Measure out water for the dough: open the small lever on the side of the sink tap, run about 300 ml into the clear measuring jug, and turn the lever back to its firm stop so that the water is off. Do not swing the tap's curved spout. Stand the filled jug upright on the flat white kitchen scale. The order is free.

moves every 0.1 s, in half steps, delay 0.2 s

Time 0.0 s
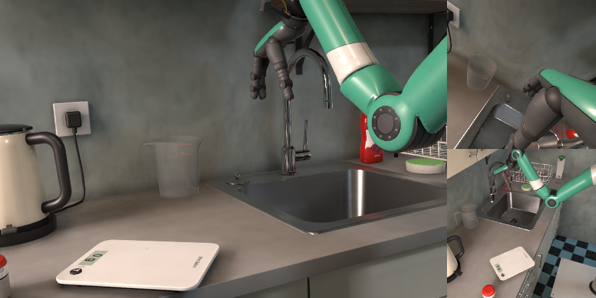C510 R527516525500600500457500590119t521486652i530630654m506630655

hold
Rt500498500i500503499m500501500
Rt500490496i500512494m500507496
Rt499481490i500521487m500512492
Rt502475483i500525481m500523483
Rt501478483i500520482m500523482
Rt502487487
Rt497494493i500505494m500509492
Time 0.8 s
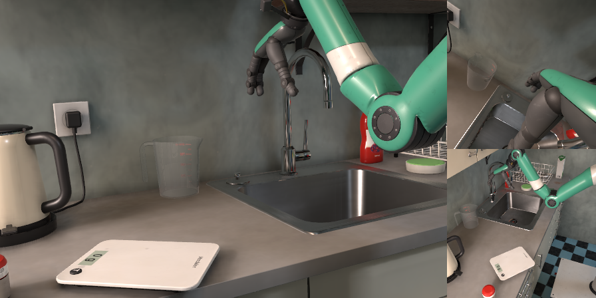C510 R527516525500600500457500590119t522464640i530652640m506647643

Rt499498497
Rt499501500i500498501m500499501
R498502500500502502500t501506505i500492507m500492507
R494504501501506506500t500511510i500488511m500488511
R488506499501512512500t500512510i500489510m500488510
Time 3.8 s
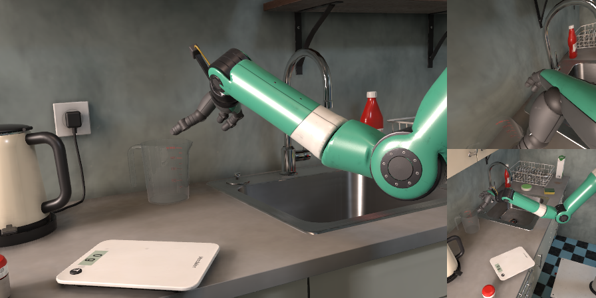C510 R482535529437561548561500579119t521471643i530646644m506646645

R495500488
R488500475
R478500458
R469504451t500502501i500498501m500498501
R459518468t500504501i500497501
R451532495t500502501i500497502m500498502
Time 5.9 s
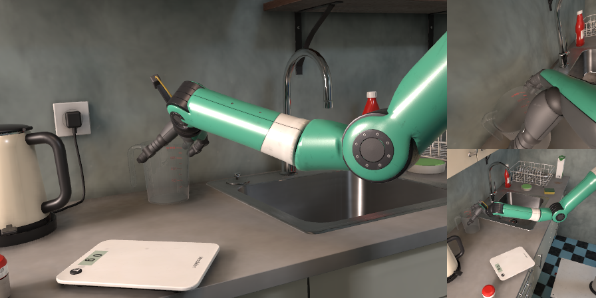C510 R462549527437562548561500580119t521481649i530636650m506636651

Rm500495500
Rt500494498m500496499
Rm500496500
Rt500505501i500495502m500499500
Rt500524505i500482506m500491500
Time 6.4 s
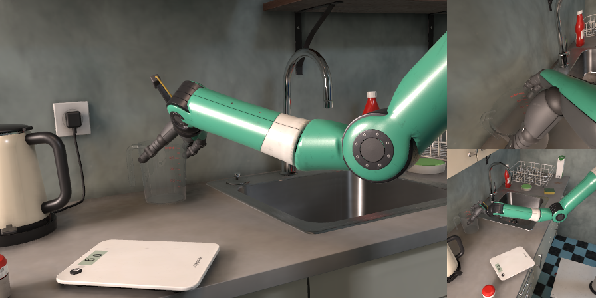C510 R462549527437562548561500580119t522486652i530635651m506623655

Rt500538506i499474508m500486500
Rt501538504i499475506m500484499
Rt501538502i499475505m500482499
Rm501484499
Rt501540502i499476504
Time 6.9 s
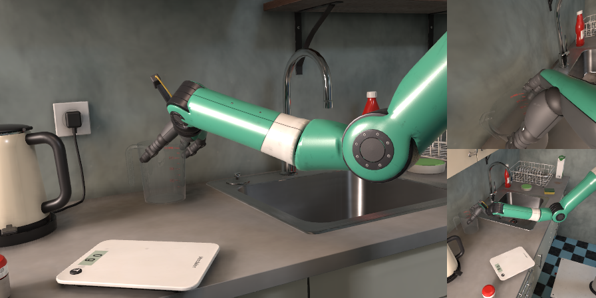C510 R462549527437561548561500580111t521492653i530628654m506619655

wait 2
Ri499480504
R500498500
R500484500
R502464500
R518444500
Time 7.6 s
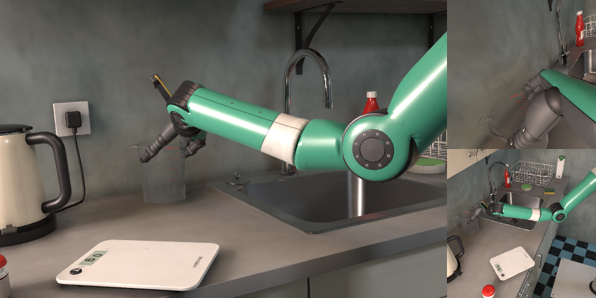C510 R462549527437562548561500580110t521492653i530627654m506617655

R540440502
R571460503500502500500
R595484503t503541503m500487499
R607498504
R607500504
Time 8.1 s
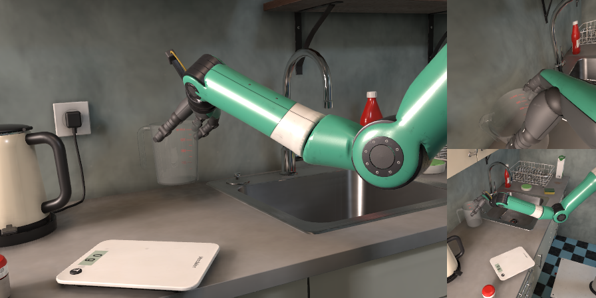C510 R474537527438562548561500579110t520491653i530626655m505616655

R605504504500502500500
R607504504
R607502504
R607504504502504500500
R603512506
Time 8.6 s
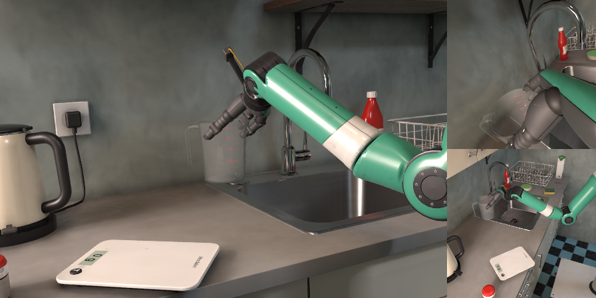C510 R500537528438562548562501579110t521491653i530626655m505616655

R601522506
R597536509
R591548511500502500500
R584560516
R576570517t504541503i499478504
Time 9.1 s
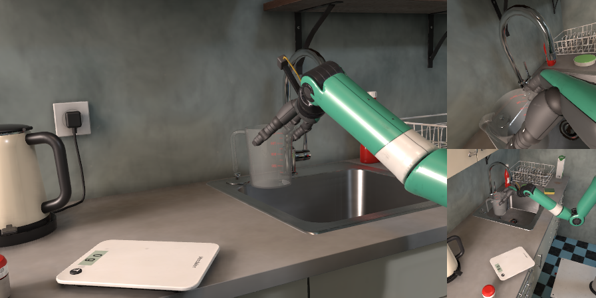C510 R531544530438561549563500578110t520491653i530626655m505616655

R572576515500504500500
R572576515
R570576517
R570574517
R564566514
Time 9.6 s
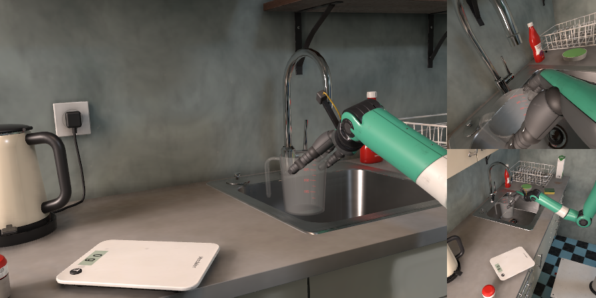C510 R550562534439561550564501577108t522491653i529624655m505616655

R553556511
R539542508500502498500
R525526506
R512512503t502541503i499482503m502487499
R504502502500502500500
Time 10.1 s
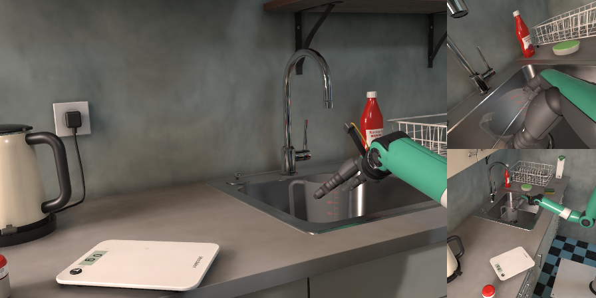C510 R565579538439562550564500577108t522491653i529624655m505616655

R500498500
hold
R500502500
R500514500
R500526502
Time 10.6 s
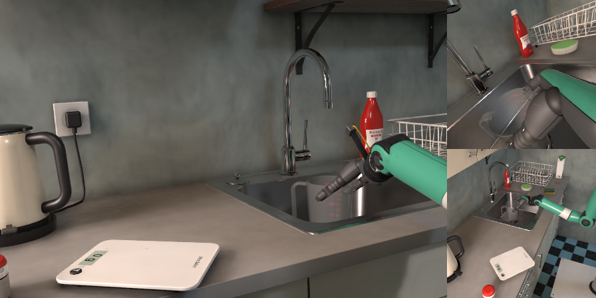C510 R567580538440562551565500576108t522492653i529623655m506616655

R500536502
R500538502
R502534500
R502528500
R500516500
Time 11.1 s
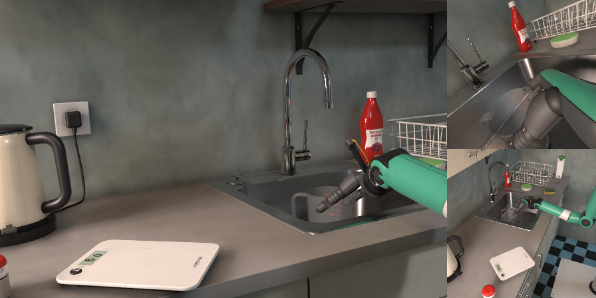C510 R567589539440562551565500576108t522492653i529623655m506617655

hold
Rt500541502i500483503
R500502500
Rt500531503i499487503m500489500
Rt500510502i499496501m500496500
Rt500499500i499500500m499500500
Rt500498500i500499500m500501500
Rt500499500i500501500m500502500
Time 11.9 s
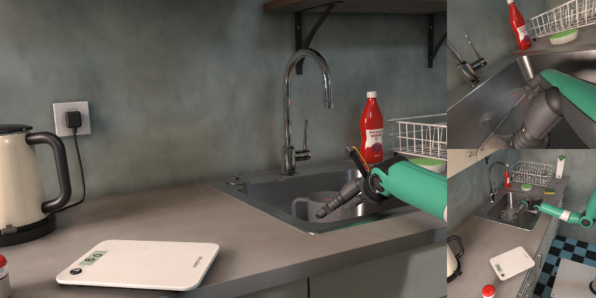C510 R567592539440562551565500576110t522491653i530625655m506617655

Rt501500500i500501500m500502500
Rt500498499i500505498m500507500
Rt500493497i500511495m500514499
Rt499493497i500511494m500513498
Rt499497499i500505498
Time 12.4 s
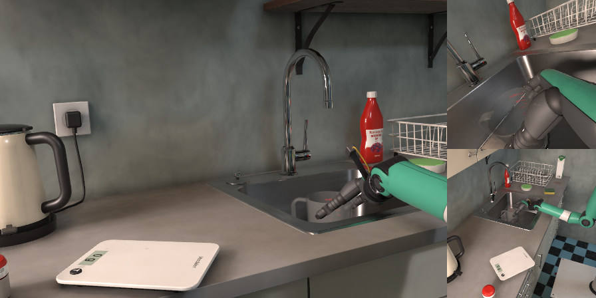C510 R567592539440562551565500576117t522487652i530628654m506621655

R502498500t499501500i500497501
R509486493i500495503
R519470484t500502501i500495502m500499500
R530452475
R538438474500498500500t500502501i500496502m500497501
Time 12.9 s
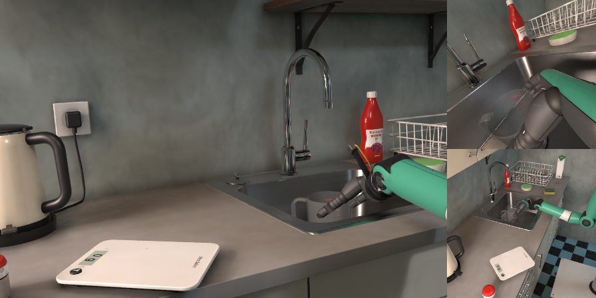C510 R568590538440562551565500576119t521483650i530634651m506634653

R530428499502494502500t500506502i500496502m500496502
R517430529502488504500t500508502i500494502m500494501
R501440554502486504500t500511502i500490501m500489501
R492454565502486502500i500490500m500488500
R487462572502486502500t500507500i500488500m500487500
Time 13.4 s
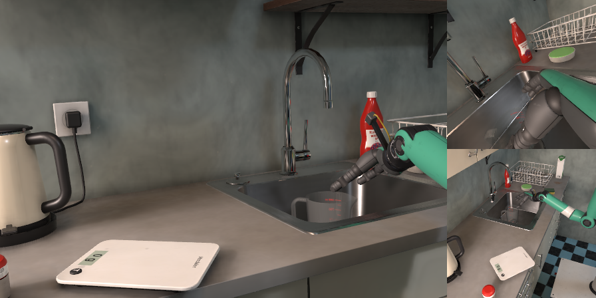C510 R575574537437560549561500579119t521488652i530628654m506629654

R487460572502484504500t500509500i500488500m500488500
R489458569502484504500t500512500i500487500m500488500
R492456567502484502500t500513500i500493500m500488500
R494454567502484500500t500512500i500494500m500489500
R494452567500484500500t500511500i500492500m500494500
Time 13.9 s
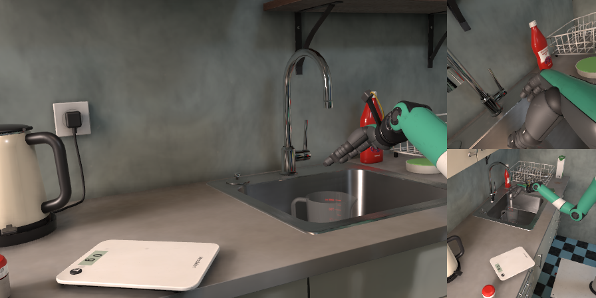C510 R571561557428557539547500588082t521505653i529607654m506608654

R496450565500482500500t500511500i500489500m500495500
R500448564500482500500t500510500i500493500m500495500
R500448564500482500500t500509500i500495500m500495500
R500448562500482500500t500503500i500493500m500493500
R494454561500482500500t500502500i500495500
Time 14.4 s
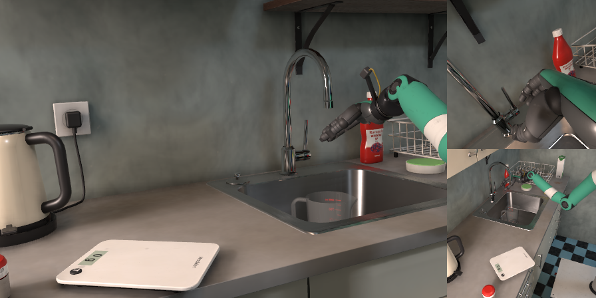C510 R570547575422557526531500595055t521521653i529596654m506597654

R483466556500484500500t500502500i500495500m500493500
R474486543500490498500t500503500i500496500
R466506527500494498500t500504500i501496500m500495500
R465518515t500504500i501496500m500495500
R467520509t500504500i500496500
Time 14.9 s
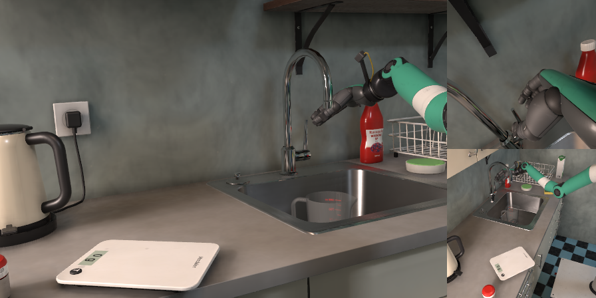C510 R566539588419557514517500599043t521525653i529589654m506589654

R470518505t500504500i500496500m500497500
R478516504t500501500i499500500m500499500
R488510501t500504499i500498499m500498499
Rt500502500i500499500m500499500
Rt500504500i500498500
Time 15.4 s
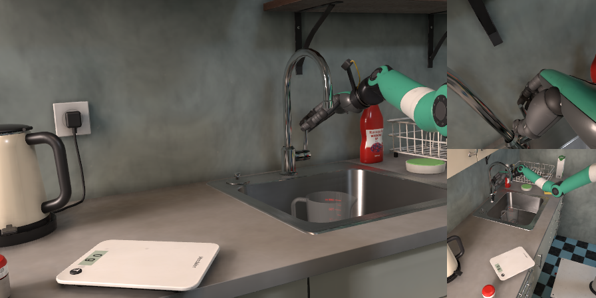C510 R558544591419558513516500599033t521531653i530584654m506583654

Rt500507499i500496500m500498500
Rt500503500i500497500m500496500
Rt500503500i500496500m500495500
Rt500502501i500497501
Ri500496500m500496500
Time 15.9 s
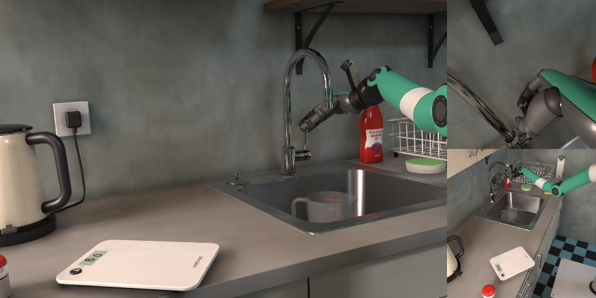C510 R557544591419558513516500599023t522537653i530580654m506581654

Rt500504500i500496500m500495500
Rt500505500i500494500m500501500
Rt500505500m500501500
Rt500504500i500495500
Rt499505500i500494500
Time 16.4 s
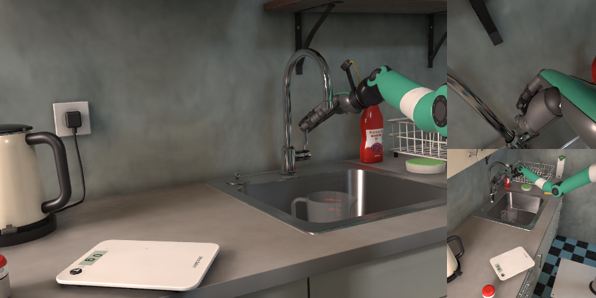C510 R558544591419558513516500599015t522541653i530575655m506576655

Rt499505500i500499500
Rt500505500
Rt500505500i500500499
Rt500502499i500495499m500499500
Rt501505498i500492498m500497499
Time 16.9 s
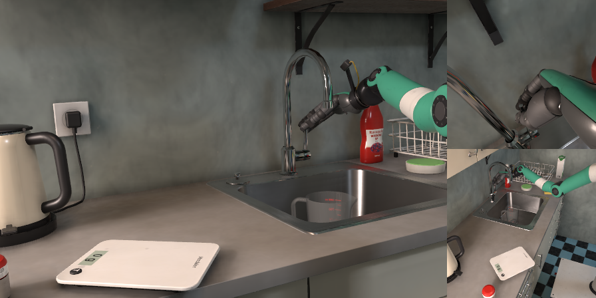C510 R557544591419558513516500599006t521548653i530572655m506578655

Rt501508496i500490497m500496498
hold
Rt501509497i499491497
Rt501510497i499490497m500496499
hold
Rt501510496
R504500498502500502500
R507500489506500503500
R512502479511500505500
R515504470515500507500
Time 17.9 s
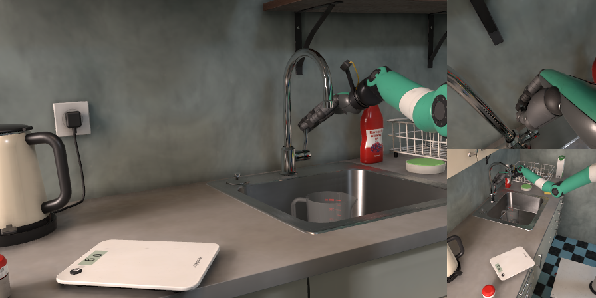C510 R557544591419557513516500599002t522551652i530569655m506576654

R517506466515500509500
R517508470513500509500
R514508477511500507500
Rt500510497m501493497
R506502495
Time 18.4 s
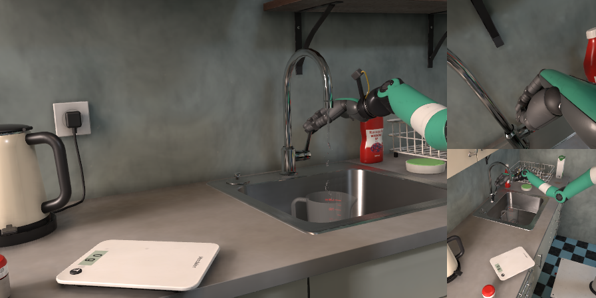C510 R560545585416551519517490598001t522551652i530567655m506578655

hold
hold
hold
hold
hold
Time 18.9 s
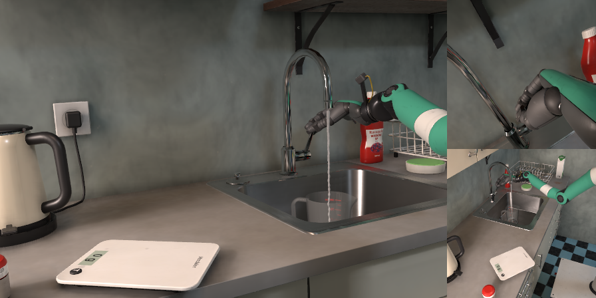C510 R561545583415549521517486598001t522551652i530567654m506578655

hold
hold
hold
hold
hold
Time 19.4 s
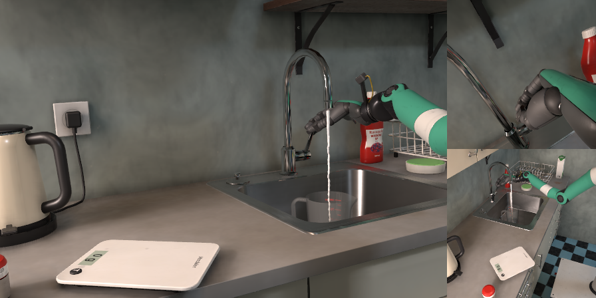C510 R561545583415549521517486598001t522551652i530567654m506578655

hold
hold
hold
hold
hold
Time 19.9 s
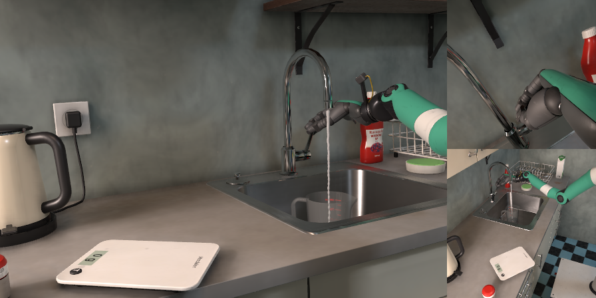C510 R561545583415549521517486598001t522551652i530567654m506578655

hold
R504500498
hold
hold
hold
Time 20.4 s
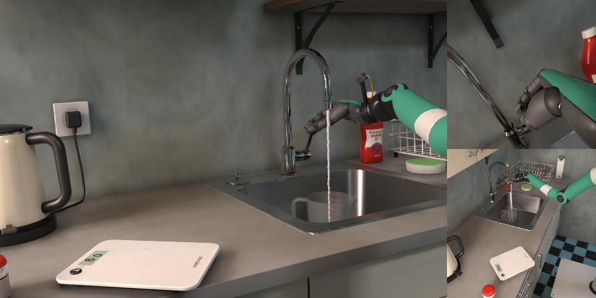C510 R561545583415549521517486598001t522551652i530567654m506578655

hold
hold
hold
Rt500509497i500494497m500491496
hold
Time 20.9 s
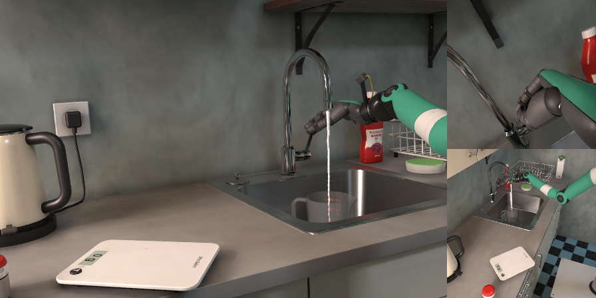C510 R561545583415549521517486598001t522551652i530567654m506578655

hold
hold
hold
hold
hold
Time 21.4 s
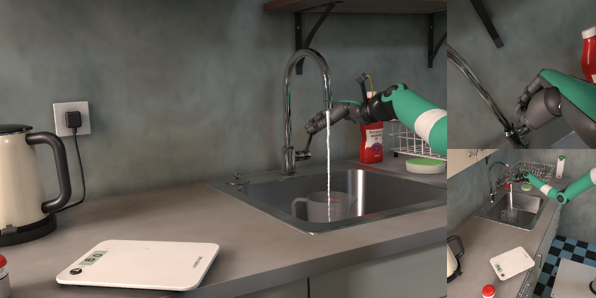C510 R561545583415549521517486598001t522551652i530566654m506578655

hold
hold
hold
hold
hold
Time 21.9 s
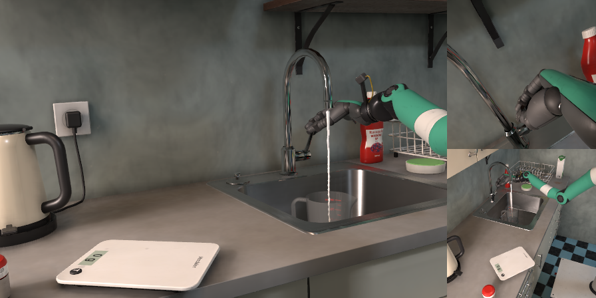C510 R561545583415549521517486598001t522551652i530566654m506578654

hold
hold
hold
hold
hold
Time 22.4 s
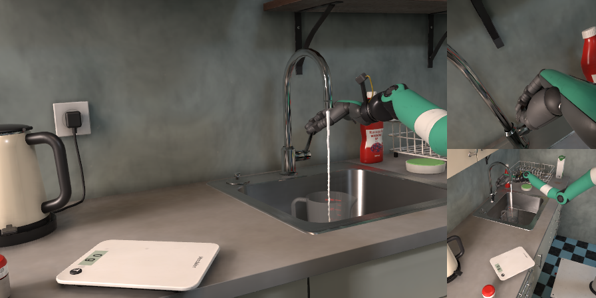C510 R561545583415549521517486598001t522551652i530566654m506578654

hold
hold
hold
hold
hold
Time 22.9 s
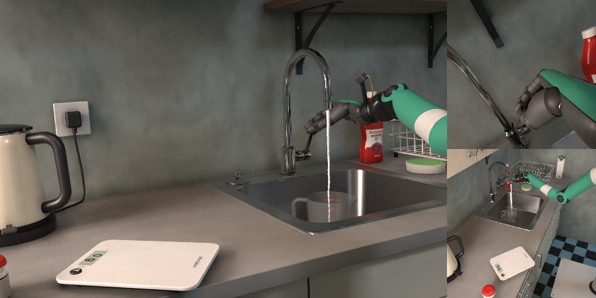C510 R561545583415549521517486598001t522551652i530566654m506578654

hold
hold
hold
hold
hold
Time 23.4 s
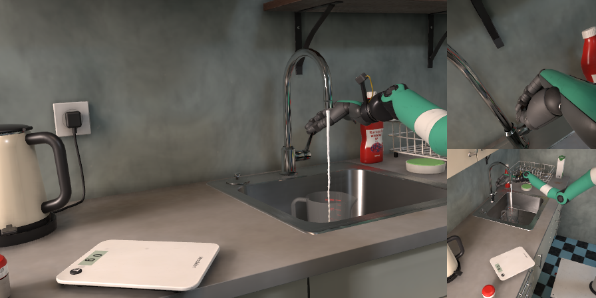C510 R561545583415549521517486598001t522551652i530566654m506578654

hold
hold
hold
hold
hold
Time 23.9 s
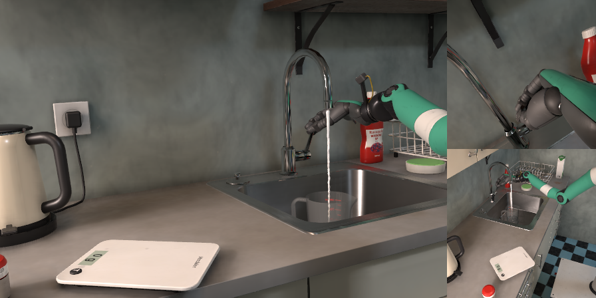C510 R561545583415549521517486598001t522551652i530566654m506578654

hold
Rt500508497i499495498m500490495
hold
hold
hold
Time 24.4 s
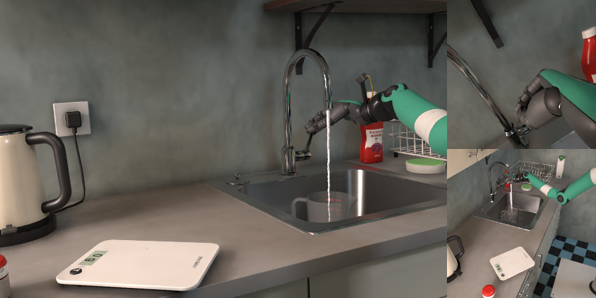C510 R561545583415549521517486598001t522551652i530566654m506578654

hold
hold
hold
hold
hold
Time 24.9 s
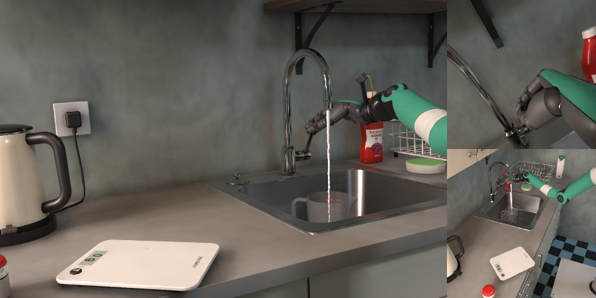C510 R561545583415549521517486598001t521551652i529566654m505578654

hold
hold
hold
hold
hold
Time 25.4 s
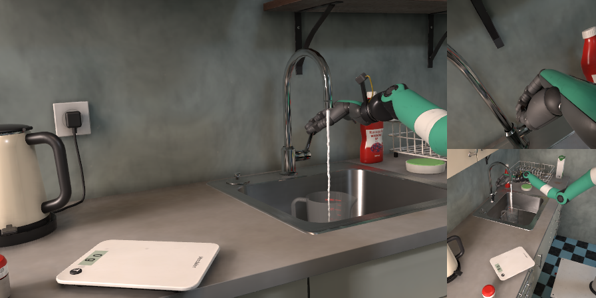C510 R561545583415549521517486598001t521551652i529566654m505578654

hold
hold
R504500502
R497496512492500497500
R490490525485500493500
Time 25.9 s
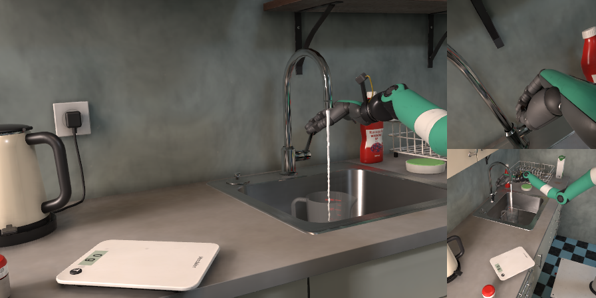C510 R561545583415549521517486598001t521551652i529566654m505578654

R485488536483500492500i500494498m501494498
R484490540481502490500t501512496m501497499
R486494538483502490500m500498500
R489496533485500493500m500500501
R496498524489500495500t502513496m500501502
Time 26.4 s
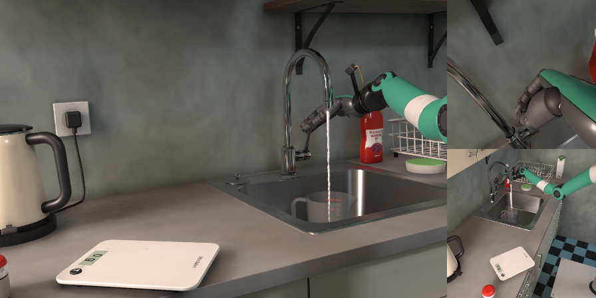C510 R558544588418554516516496599000t521548653i529563653m506572651

R500498516
R503498510498502498500t501513496
hold
hold
hold
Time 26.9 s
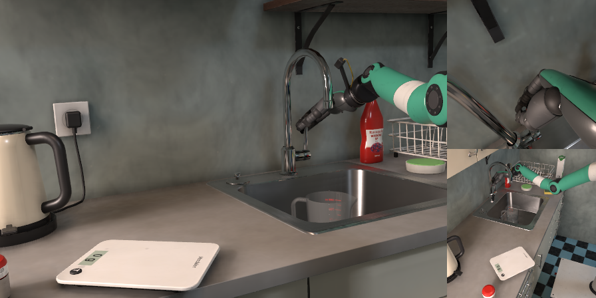C510 R555544593420560510516505599000t522548653i529563653m506572653

R506498503502500500500t501512496i500498499m500501500
R508498499504500502500t500506498i500502500
R508498497504500502500t500493500i500512501m500505501
R510498497t499494501i500510502m500501502
R508498497502500502500t499487501i500513502m500505502
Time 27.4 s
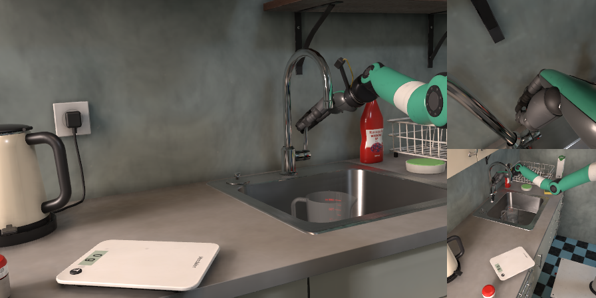C510 R555544593420560511516504599000t522549653i530564653m506573653

R506496497t500493501i500505501m500501501
R516490494502500502500t500491500i500508500m500507500
R531484489t500500499i500501500m500501500
R550480477504502502500t500496500i500505500m500505500
R561480462504506502500t500499500i500501500m500501500
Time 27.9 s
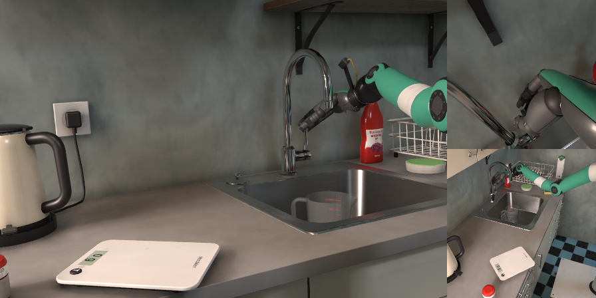C510 R558543592420559512517502599021t521537654i530578655m506578655

R550510437502514500500t500493500i500507499m500507499
R530540417500522498500t500498500i500501500m500501500
R517558408498526498500t500494500i500506500m500506500
R513562408498526498500t500498500i500502500m500502500
R509564407500524498500t500492500i500508500m500508500
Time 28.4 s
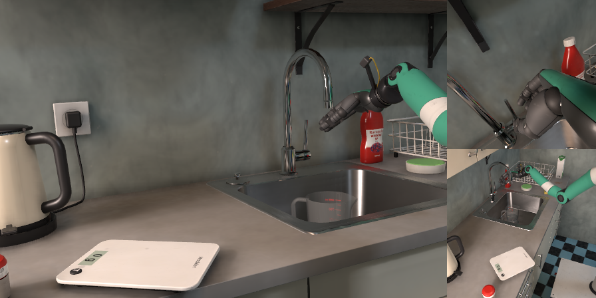C510 R571544579422559523528500596033t521532653i530584654m506585654

R509562407500524498500t500498500i500501500m500501500
R509560407498524498500t500494500i500506500m500506500
R509560407498522498500t500491500i500509500m500509500
R509558407498522498500t500485500i500515500m500515500
R509558407498522498500t500482500i500517500m500517500
